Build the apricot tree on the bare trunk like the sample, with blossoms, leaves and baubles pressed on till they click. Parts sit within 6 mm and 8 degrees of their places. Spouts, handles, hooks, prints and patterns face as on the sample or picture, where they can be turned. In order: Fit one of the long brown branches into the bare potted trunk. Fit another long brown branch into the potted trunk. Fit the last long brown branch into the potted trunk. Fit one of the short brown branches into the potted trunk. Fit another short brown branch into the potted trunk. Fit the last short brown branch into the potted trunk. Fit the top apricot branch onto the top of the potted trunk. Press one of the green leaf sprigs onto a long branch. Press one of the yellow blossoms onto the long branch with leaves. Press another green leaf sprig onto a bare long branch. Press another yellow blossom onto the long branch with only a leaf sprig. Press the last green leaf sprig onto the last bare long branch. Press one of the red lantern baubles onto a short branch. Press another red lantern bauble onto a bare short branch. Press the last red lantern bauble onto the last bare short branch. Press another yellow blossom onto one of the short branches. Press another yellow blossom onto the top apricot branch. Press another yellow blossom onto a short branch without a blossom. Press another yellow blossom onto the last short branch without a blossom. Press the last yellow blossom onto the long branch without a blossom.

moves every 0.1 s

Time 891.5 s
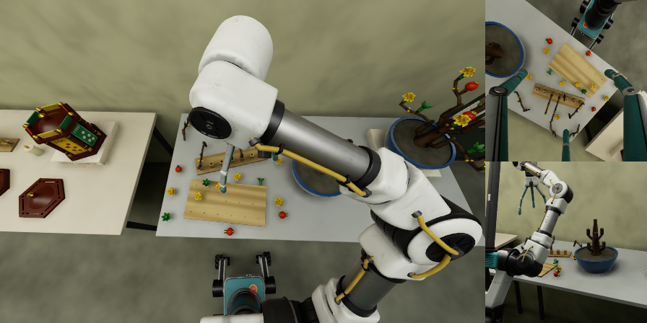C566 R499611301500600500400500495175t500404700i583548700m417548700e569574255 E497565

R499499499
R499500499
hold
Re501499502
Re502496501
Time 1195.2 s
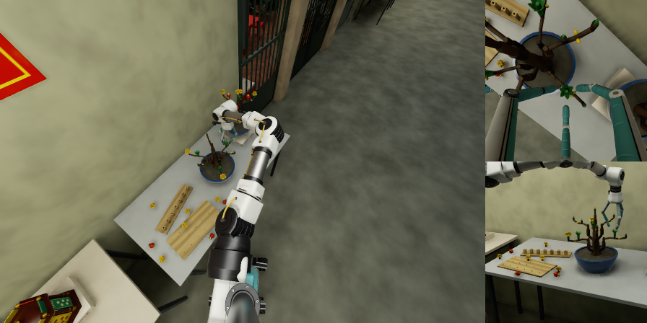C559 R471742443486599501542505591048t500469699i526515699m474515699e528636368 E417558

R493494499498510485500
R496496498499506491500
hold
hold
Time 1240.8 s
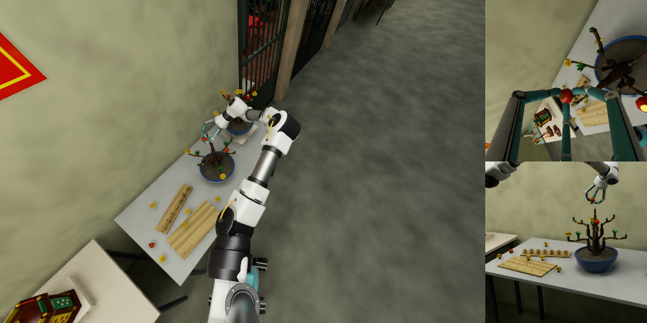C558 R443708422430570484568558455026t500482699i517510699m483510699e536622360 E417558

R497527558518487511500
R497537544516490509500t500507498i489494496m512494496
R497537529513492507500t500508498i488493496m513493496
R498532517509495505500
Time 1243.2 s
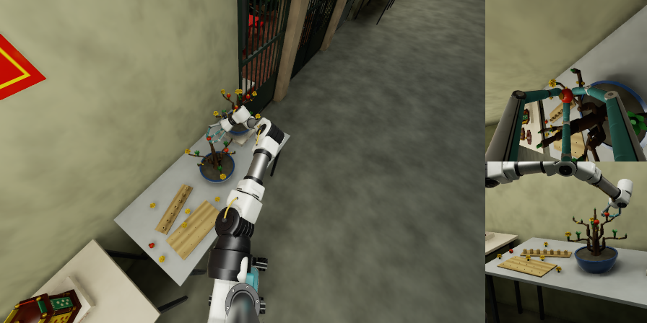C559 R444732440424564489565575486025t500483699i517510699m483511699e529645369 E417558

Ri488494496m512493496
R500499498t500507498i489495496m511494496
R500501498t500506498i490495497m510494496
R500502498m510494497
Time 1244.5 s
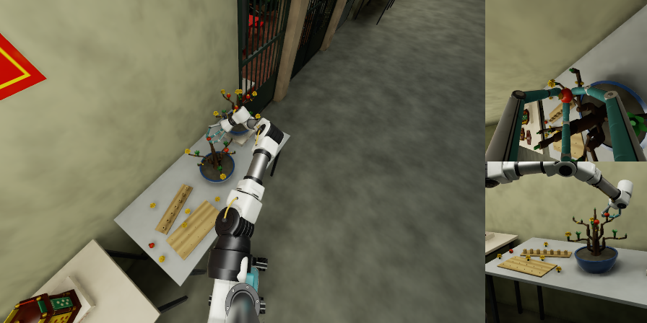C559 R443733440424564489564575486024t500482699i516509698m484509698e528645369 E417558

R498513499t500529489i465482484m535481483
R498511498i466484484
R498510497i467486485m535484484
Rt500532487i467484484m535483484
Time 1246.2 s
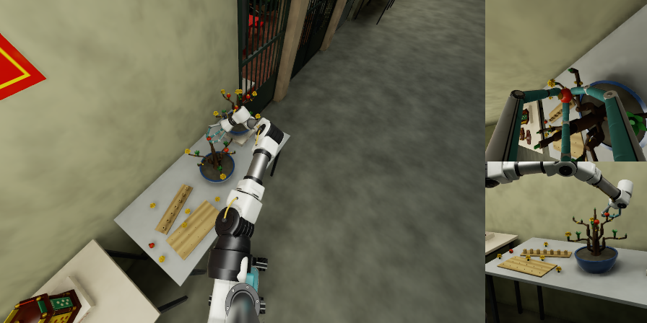C559 R444733440424564489565575486023t500481698i516507698m484509698e528645369 E417558

hold
hold
R499498497
hold
R499498497
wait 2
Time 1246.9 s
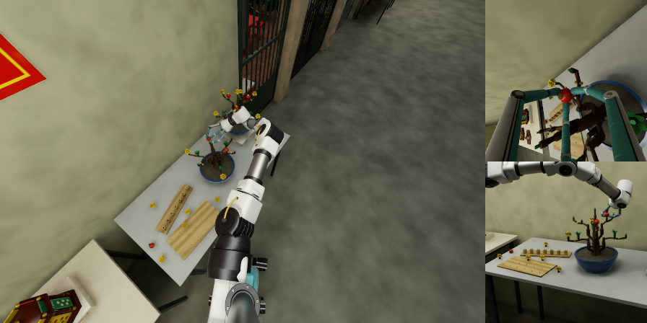C559 R444732439424564489565575486023t500481699i516507698m484509698e528645369 E417558

R499502498
R499505498t500522493i473487489m526482488
Rt500519494i476489490m523484490
R499501498t500514496i483492494m517489494
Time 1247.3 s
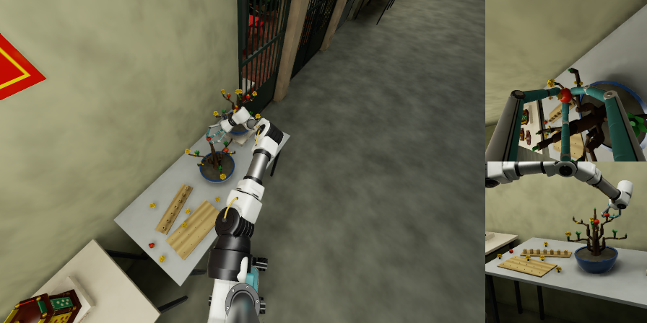C559 R443733440424564489565575486024t500480699i516507698m483508698e528645369 E417558

Rt500505498i494497498m506497498
Rt500501500i501500500m500501500
Rt500499500i501501500m499501500
Ri501501500m499502500
Rt500499499i501502500m498502500
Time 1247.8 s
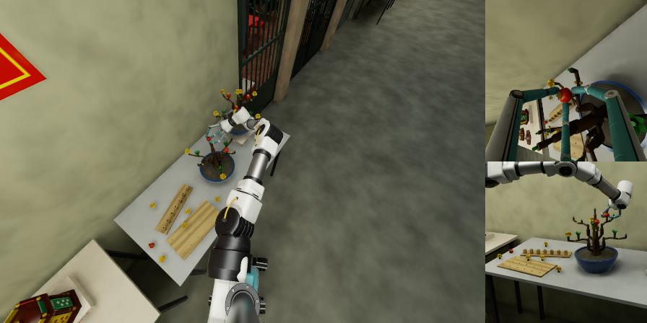C559 R443734440424564489565575486029t500478699i518508698m482510698e528646369 E417558

Rt500496499i504504500m496503500
Rt500495500i505504501m495503501
Rt500495501i505504501
R500498498m498502501
hold
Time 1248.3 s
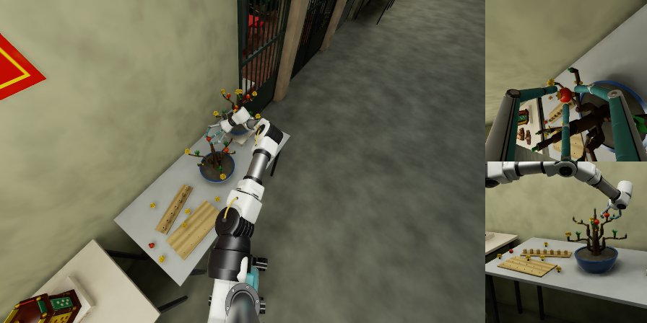C559 R443734440424564489565575486042t500472700i524513699m477513699e528646369 E417558

Rm499501500
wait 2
R505491499
R509483499i501501501
R513470500
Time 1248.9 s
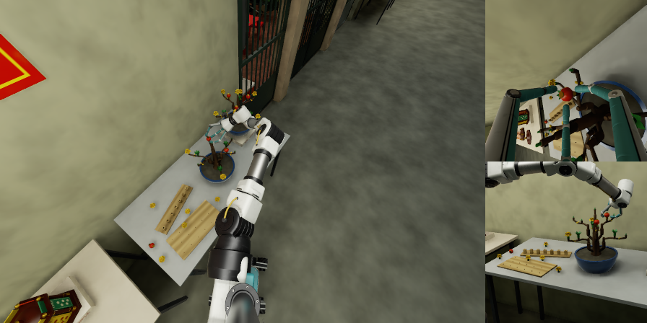C559 R445731440424564489565575486043t500472700i524514699m476514699e529645368 E417558

R512459498
R505448492
R496444483502498500500
R482460464506494500500
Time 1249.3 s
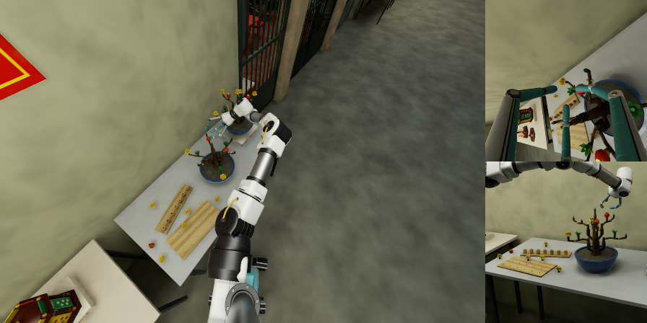C559 R447717438424564489565575487044t500472700i525514700m476514699e534637365 E417558

R471481448512489499500
R463501436515485499500
R461512434518483498500
R461518434519480498500
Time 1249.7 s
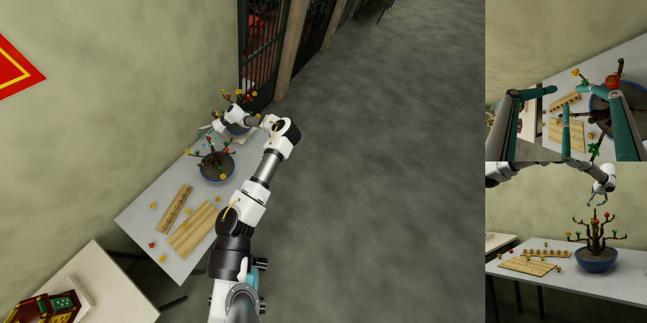C559 R435715417427568489567574512044t500472700i525514700m476514699e541630360 E417558

R461521434521479498500
R461523435521477498500
R461524435522476498500
R461525435522474498500
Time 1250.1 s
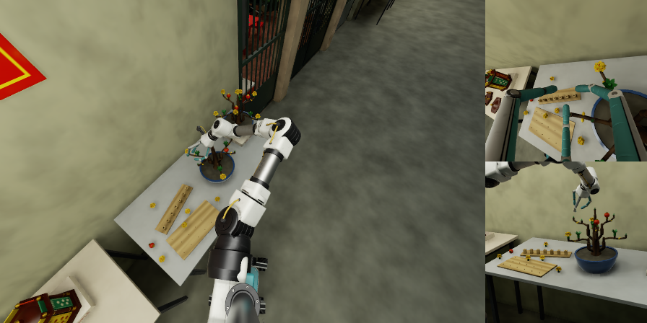C559 R422723396432572488561565547044t500472700i525514700m476514699e540630360 E417558

R462526435523473498500
R462527435523472498500
R463527437523471498500
R462527437522470498500
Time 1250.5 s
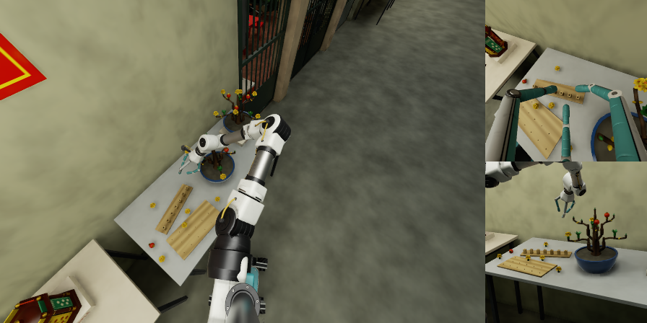C558 R410733375438578487541546579044t500472700i525514700m476514699e532630365 E417558

R462528436522469498500
R463529437521469498500
R464529438520469498500
R465530438519468499500
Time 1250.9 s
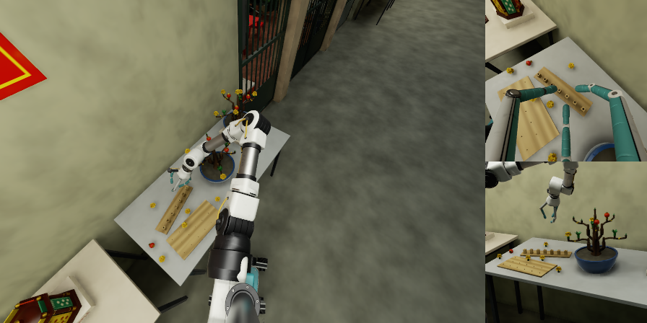C558 R398744354445582485509523597044t500472700i525514700m476514699e513631371 E417558

R464532437519467499500
R464533438519467499500
R464534441519468499500
R465534444518469499500
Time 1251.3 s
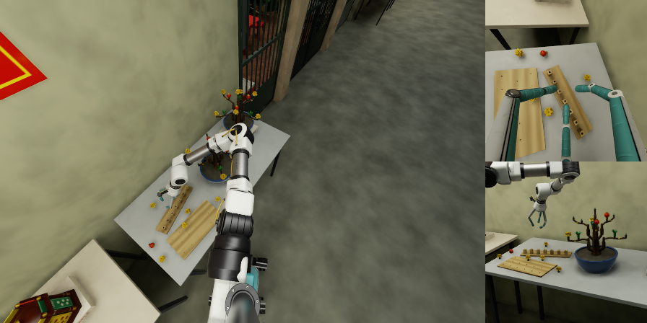C558 R387756334452586483472503596044t500472700i525514700m476514699e499654376 E417558

R465535443517469499500e460602488
R465537442516469499500
R465540440515469500500
R467542441513470500500
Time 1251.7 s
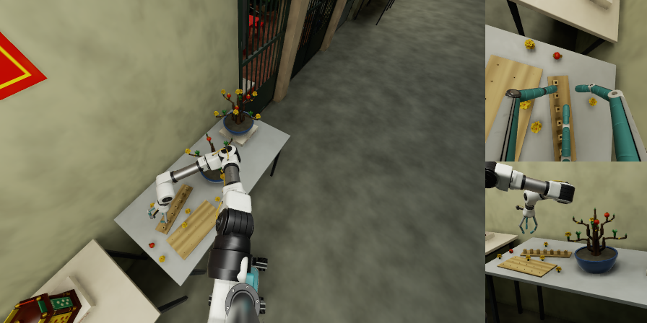C558 R375769315459590483439487579044t500472700i525514700m476514699e484687371 E417558

R469544443512471500500
R470545445511473499500
R470548446510474500500
R473545452508478500500
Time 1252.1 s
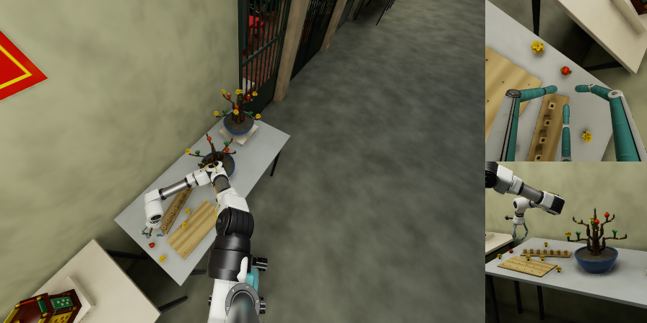C558 R365785297465592482418480553044t500472700i525514700m476514699e467705359 E417558

R478541459507482500500
R484532469505487500500
R489524477504491500500
R493514486502494501500
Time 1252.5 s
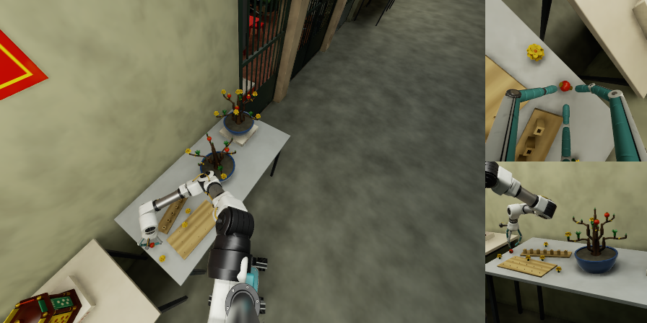C558 R360797287469593483411477539044t500472700i525514700m476514699e457713349 E417558

hold
hold
R501499499
hold
hold
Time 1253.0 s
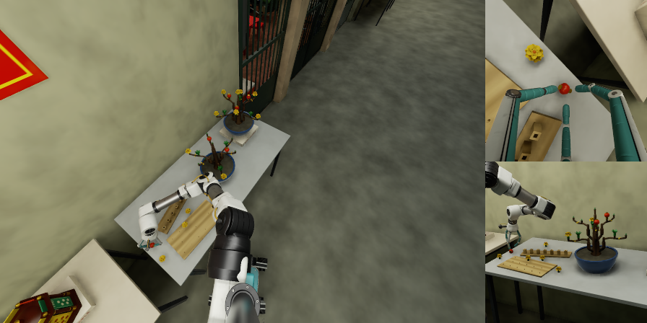C558 R359798286468593482410476537044t500472700i525514700m476514699e456714347 E417558

hold
hold
R502499500
hold
R502499500
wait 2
